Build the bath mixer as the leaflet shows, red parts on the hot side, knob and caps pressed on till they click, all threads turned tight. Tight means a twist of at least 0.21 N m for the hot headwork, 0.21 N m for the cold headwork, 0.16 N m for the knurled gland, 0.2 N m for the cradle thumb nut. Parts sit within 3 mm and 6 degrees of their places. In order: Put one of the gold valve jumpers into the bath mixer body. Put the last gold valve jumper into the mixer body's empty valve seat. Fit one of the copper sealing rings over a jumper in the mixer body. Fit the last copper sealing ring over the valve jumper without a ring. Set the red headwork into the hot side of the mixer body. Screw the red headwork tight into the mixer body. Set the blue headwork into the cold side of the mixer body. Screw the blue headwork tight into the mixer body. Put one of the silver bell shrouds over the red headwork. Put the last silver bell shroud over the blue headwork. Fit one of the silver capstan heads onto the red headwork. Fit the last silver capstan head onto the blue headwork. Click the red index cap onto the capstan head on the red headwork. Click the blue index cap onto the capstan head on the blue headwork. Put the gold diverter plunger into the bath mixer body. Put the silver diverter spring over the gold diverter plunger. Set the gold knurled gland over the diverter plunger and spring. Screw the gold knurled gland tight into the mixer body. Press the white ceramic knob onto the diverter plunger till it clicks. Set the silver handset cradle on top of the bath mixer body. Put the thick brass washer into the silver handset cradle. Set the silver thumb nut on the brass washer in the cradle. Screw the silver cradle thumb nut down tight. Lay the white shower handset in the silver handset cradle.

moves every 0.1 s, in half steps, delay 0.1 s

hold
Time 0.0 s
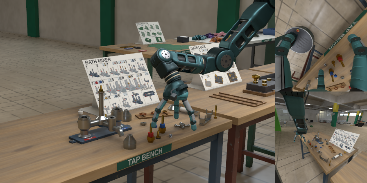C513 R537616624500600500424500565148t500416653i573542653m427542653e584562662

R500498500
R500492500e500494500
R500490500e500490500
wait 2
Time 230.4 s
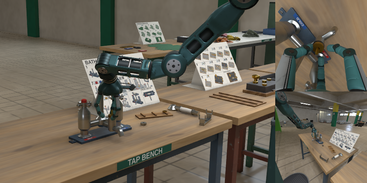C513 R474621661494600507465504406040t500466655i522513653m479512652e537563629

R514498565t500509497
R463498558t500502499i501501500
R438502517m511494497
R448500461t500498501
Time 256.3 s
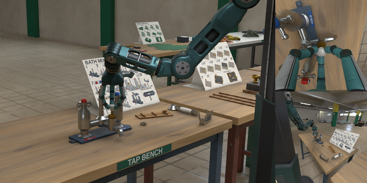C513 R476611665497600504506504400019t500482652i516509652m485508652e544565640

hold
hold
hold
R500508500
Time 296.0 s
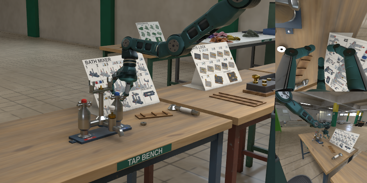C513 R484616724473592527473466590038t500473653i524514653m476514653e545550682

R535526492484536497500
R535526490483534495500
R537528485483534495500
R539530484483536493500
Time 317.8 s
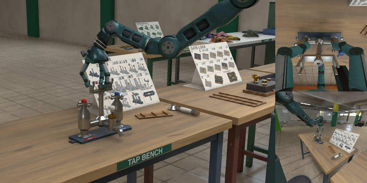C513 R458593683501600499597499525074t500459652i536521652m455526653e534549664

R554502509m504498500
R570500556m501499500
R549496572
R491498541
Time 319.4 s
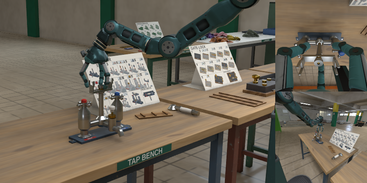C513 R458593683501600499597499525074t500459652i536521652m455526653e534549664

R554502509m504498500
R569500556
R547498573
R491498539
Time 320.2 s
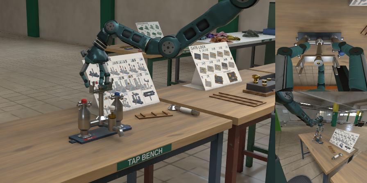C513 R458593683501600499597499525073t500459652i536521652m456526653e534549664

R554502509m504498499
R570500556m501499500
R547496573
R491498541
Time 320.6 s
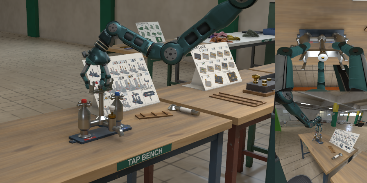C513 R463593681500600501597500524066t500459652i536521652m465520652e539556662

R440502491
R429502442
R449500420
R499500456m511494499
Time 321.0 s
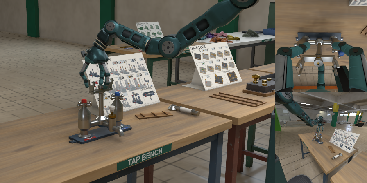C513 R458593683501600499597499525074t500459652i536521652m455526653e534549664

R551502501m504498499
R554500521m501499500
R528498513
hold
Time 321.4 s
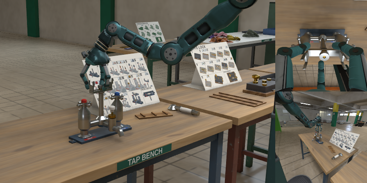C513 R462593678500600500597500524066t500459652i536521652m465520652e538555661

hold
hold
hold
R500500500
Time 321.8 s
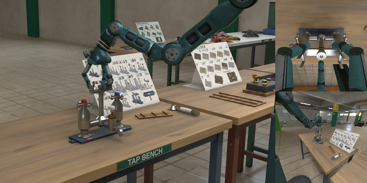C513 R462593679500600500597500524066t500459652i536521652m464521653e539556661

R501498502
hold
hold
R497502499
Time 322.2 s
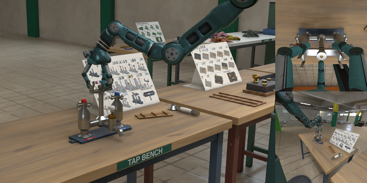C513 R462593679500600500597500524066t500459652i536521652m464521653e538555661

hold
R502500499499500503500t500506500i495497500m505497500
R506500498498498507500t500511500i491495500m510494500
R509500497498494511500t500512500i490494500m511494500
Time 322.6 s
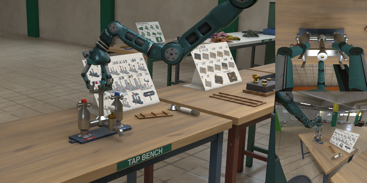C513 R462593679500600500597500524065t500460653i536521652m465520653e539556661

R509500497496492512500t500512500i490494500m511494500
R508500497496490512500t500505500i495497500m505497500
R506500498496488512500t500504500i496498500m504498500
R506500498496486512500i499499500m502499499
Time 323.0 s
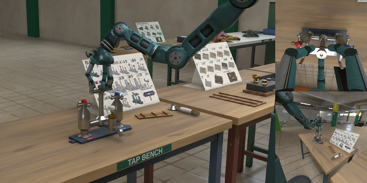C513 R463593678491600497595509529038t500474653i525514652m477513653e543560661

R506500498497486510500t500507497i492496497m509495496
R506500498498488507500t500513495i484491493m517490492
R504502499499492503500t500500501i501500500m499500500
R501500497498486501500t500501500i495497498m501499499
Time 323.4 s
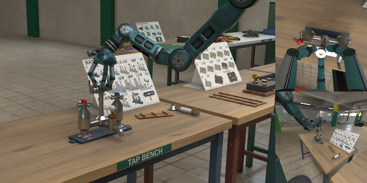C513 R464593678484599494591517538027t500480650i522513652m483510650e546562662

R501500497497474499500t500504499i491495497m506497498
R500500500500466500500t500503498i493496497m505497498
R500500500500462500500t500495501i500500501m495503502
R501500502500462500500t500494502m494504503
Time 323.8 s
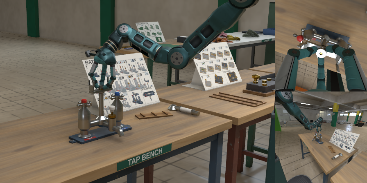C513 R464593677485599491584517552024t500480651i520511651m484509650e544560665

R501498502500462500500t500494502i502501502m493504503
R500498500500462500500t500499501m497502502
R498500501499462498500m499500500
R498500501499462498500m501499500
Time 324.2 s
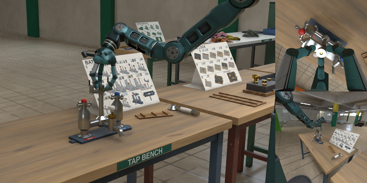C513 R465593677488599488566517573034t500474653i521512653m478513653e540554668

R499500503500462500500
R499500503500470500500
hold
hold
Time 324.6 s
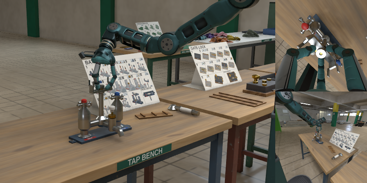C513 R464594678492599485545517588033t500475653i521512653m479512653e535546672

R502500499500500500500
hold
Rt500506500i495497500m505497500
hold
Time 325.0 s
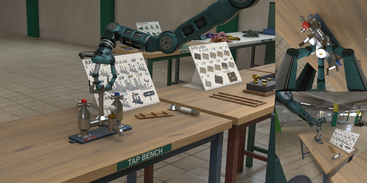C513 R465594677493599485543517588033t500475653i521512653m479512653e535546672

Rt500506500i495497500m506497500
Rt500506500i499499499m501499499
Rt500506497i490494495m510494495
Rt500516491i477487486m522487486
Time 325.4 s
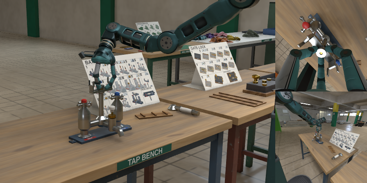C513 R465593677493599485544517588025t500481654i519511654m481511654e535546672

Rt500525484i467481476m533481476
Rt500526484i465480473m535480473
R501498502500508500500i465480474m534481475
R503496503501522502500t500523486m533481475
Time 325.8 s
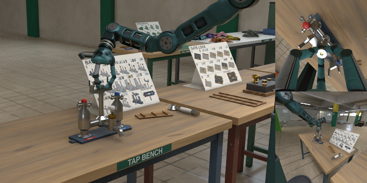C513 R464594677493599485545517588021t500484651i518511652m483510652e535546672

R503494503499532503500i465480475m533482475
R503494503499536503500i465480474m532483476
R503494503501538502500m530484477
R503494503501540502500i465480475m529484478
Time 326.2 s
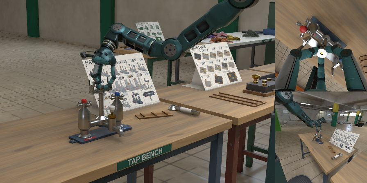C513 R465594677489599487563517576019t500484651i518511653m486508651e539552669

R503496503500540500500t500523486i465480474m529485478
R506496504498540501500m530485478
R506496506498542501500m530485478
R506496506499542498500m530485478
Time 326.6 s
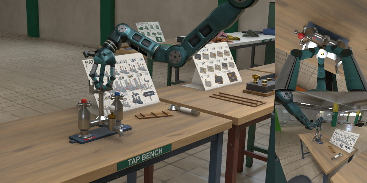C513 R464594677485598490581518556019t500485651i519511653m486508651e544559666

R508496506499534498500m531485478
Rt501521488i464479473m531485478
Rt501520488m532485477
R511496507497506499500t501520488m532485477
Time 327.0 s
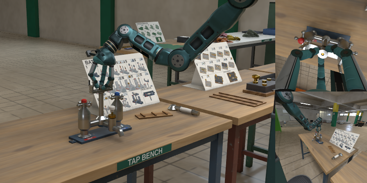C513 R463593677483598493589518542019t500487650i519511653m485509652e546562663

Rt501520488i464479472m532485477
Rt501520488m533486477
Rt500510495i480489489m518492491
R510496505499504496500t500500499i499500500m501500500
Rt500499500i501500500m499500500
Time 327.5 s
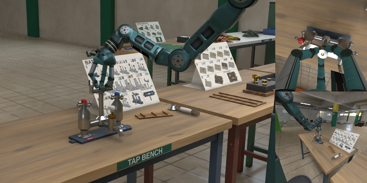C513 R464593677483598493589518542020t500486651i519511653m484509652e546562663

Rt500499500i501501500m499501500
Rt500500499i501501499m498501499
Rt500500498i502501499
Rt500500498i503502499m497502500
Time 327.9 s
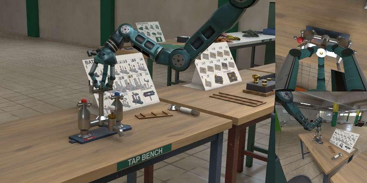C513 R465593677484598493590518540027t500480652i522513654m483510652e546562663

Rt500501498
Ri501501500
hold
Rt500503498
hold
R503484501t500504498
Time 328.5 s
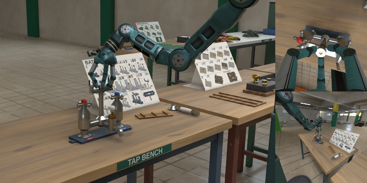C513 R465593677484599493590517540031t500479651i524514653m480511652e546562663

R503458501t500504499i499500500
R505438507500502500500
R509434514499504498500t500497502i499499500
R523446534498508494500t500494503i498499500m499501501
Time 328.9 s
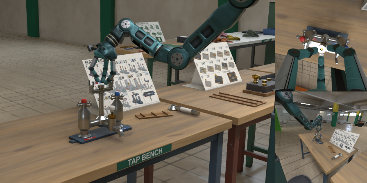C513 R465586678484598493590517539028t500483649i523514653m480511652e545560664

R546468558497514492500
R564492575497516492500t500496501
R577512581497516491500
R580522578497516491500
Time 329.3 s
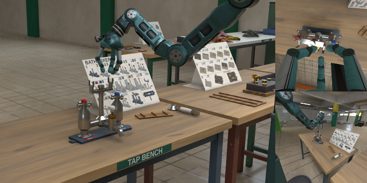C513 R474578688487599493594514531032t500477652i522513653m479512653e546559670

R581530573497516492500
R580536570498514494500
R581540567497514492500
R580540565500514494500
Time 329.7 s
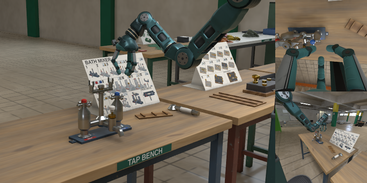C513 R491584704492599492597510520032t500476652i522513653m479512653e556563676

R580544565500514494500
R580546565500514494500
R579548563499514496500
R577550562501514496500
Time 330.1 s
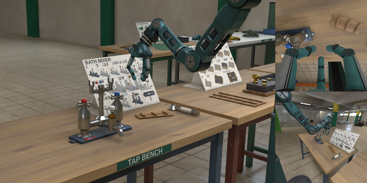C513 R508593718495600491599506510032t500476652i522512653m479512653e565566679

R577554562501514496500
R577556562503514497500
R575556563503514497500
R573556563503514497500
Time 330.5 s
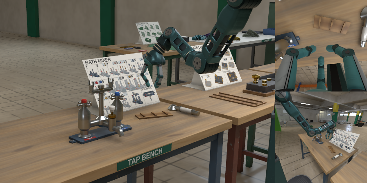C513 R524605731496600492600504500032t500476652i522512653m479512653e574568681

R571558564505514496500
R572560561506516498500
R572560560506516498500
R572560560506516498500
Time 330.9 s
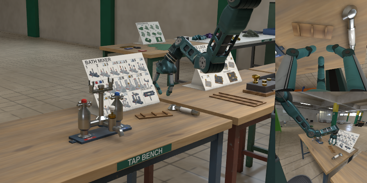C513 R539617745498600494599502489032t500476652i522512653m479512653e581568685

R573562557507516495500
R571556551507514495500
R563546541506512498500
R544530529504510499500
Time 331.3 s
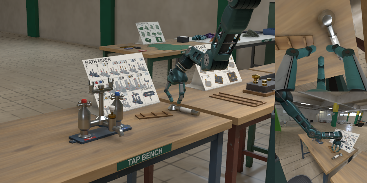C513 R555630757499600498598500478032t500476652i522512653m479512653e586566690

R522512514
hold
hold
R497500499
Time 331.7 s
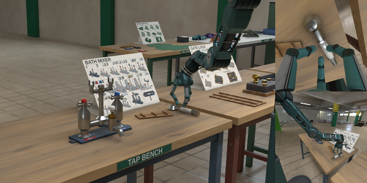C513 R561634761500600499596500474032t500476652i522512653m479512653e589564692

R497502499t500494501i504502500m495503500
Rt500488501i509505500m490506500
R498504501502500499500t500485500i513507499m487508499
R498504501t500489500m490506500
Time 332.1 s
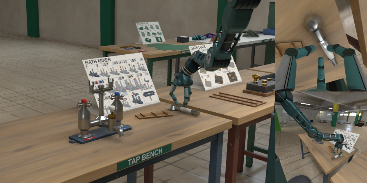C513 R561634761500600500596500474040t500471653i524514653m476514653e589564692

R497504499500502500500
R497504499
R497504499
R498504501
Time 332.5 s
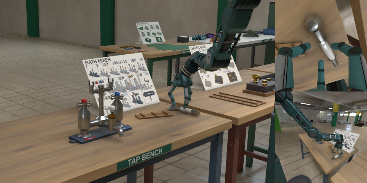C513 R560635761500600500596500473063t500460653i534520652m466520653e588564692

R498512501500502500500
R498522501
R500530500
R500532500
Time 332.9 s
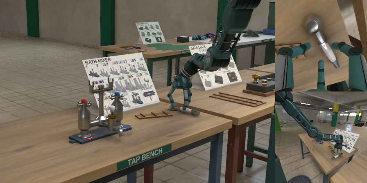C513 R560638761500600500596500472063t500460653i535520652m466520653e588564693

R502526499
hold
hold
hold
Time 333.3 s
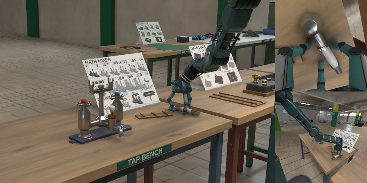C513 R560643761500600500596500472063t500460653i535520652m466520653e588562695

hold
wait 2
R501500502
hold
hold
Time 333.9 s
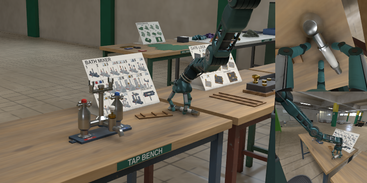C513 R560643761500600500596500472063t500460653i535520652m466520653e588562695

hold
Rt500505500i496498501m505497500
hold
Rt500505500i496498500
Rt500505500i495497500m505497500
Rt500505500i495497500m505497500
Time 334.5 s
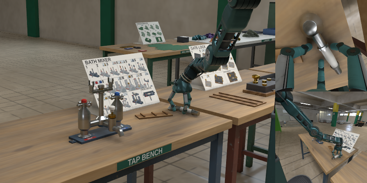C513 R560643761500600500596500472054t500465653i532518653m470517653e588562695

Rt500505500i495497500m505497500
Rt500505500i498499500m505497500
R500500500t500505500i500500499m505497500
Rt500505500m505497500
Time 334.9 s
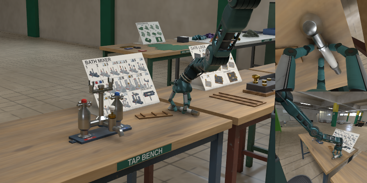C513 R560642761500600500596500472043t500471653i528516653m475514653e588562695

Rt500505500m505497500
Rt500505500m505497500
Rt500505500m505497500
Rt500505500m505497500
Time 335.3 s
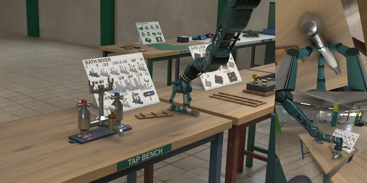C513 R560643761500600500596500472035t500477653i528516652m481511653e588562695

Rt500505500m505497500
Rt500505500m505497500
Rt500500499m505497500
Rm505497499
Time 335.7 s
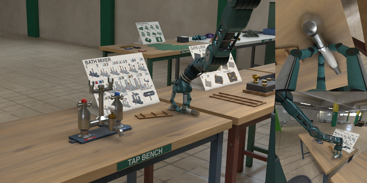C513 R560643761500600500596500472028t500482653i528516652m487508653e588562695

Rm506497499
Rm506497499
Rt500499500
Rm502499499
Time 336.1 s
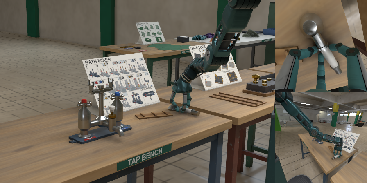C513 R560643761500600500596500472025t500481652i529517652m491505653e588562695

Rt500510496i485492495m514492490
Rt500521489i472484486m526485478
Rt500527484i464479478m533481469
Rt500519488
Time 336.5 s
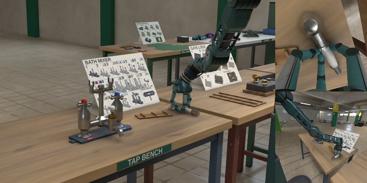C513 R560643761500600500596500472014t500492647i528516652m496502650e588562695

Ri464479478
Rm530482472
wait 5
R500496500
hold
hold
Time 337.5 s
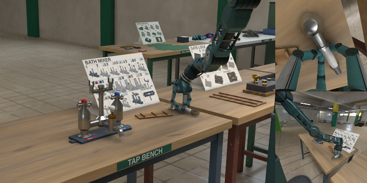C513 R560643761500600500596500472012t500493646i527516652m496503650e588562695

hold
R499484498501494497500
R499468498503488497500
R495468498507478495500
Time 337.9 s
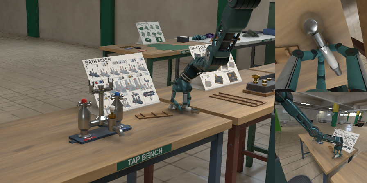C513 R560640761501600500597499475012t500493646i527516652m496503650e588562694

R492478494508468493500
R487482492507464491500
R483482493507462491500
R478484493508462493500i464480479
